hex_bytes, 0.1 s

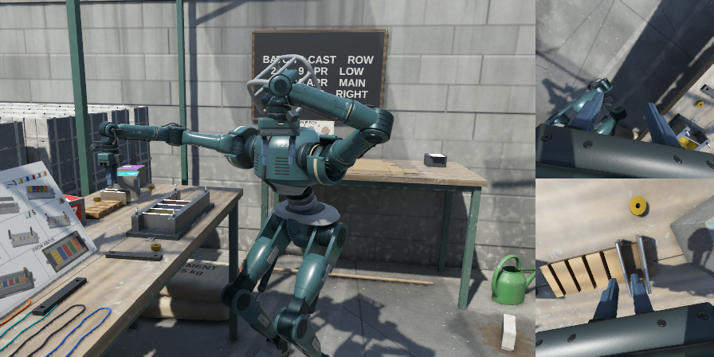R -621 371 1620, 0 100 0, 17 0 99, 20. L 32 197 1154, 0 100 1, -98 0 -18, 64. Base. Camera 475, 0 21 98, 100 -2 0

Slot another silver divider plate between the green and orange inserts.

8077FB871800800800D048008008008008008006B9800800800
